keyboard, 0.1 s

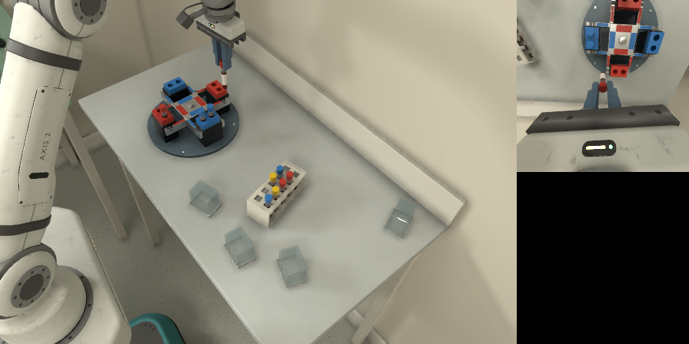R -79 623 821, 1 100 0, -72 1 70, 14. Base. Camera 818, 0 79 62, 100 -1 0

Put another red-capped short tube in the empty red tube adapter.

> a4 f6 w6 x6
